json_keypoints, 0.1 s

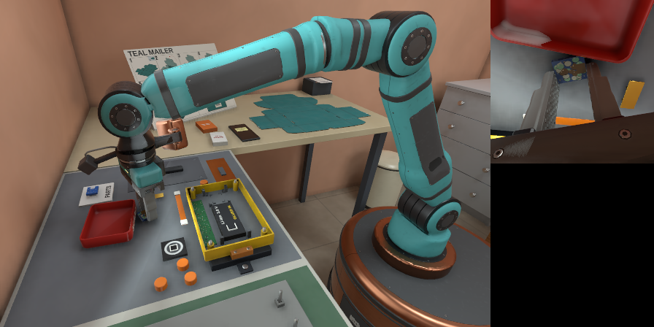R 755 510 19, 0 0 -100, 86 -52 0, 29. Base. Camera 414 875 395, 28 -83 -49, -94 -33 2
{"arm": {"points": [755.7, 509.5, 138.8, 734.4, 522.2, 18.9, 776.2, 497.0, 18.8]}, "base": [0.0, 0.0, 0.000]}

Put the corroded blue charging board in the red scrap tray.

{"arm": {"points": [754.2, 508.5, 160.8, 745.2, 513.7, 40.8, 762.3, 503.4, 40.8]}}
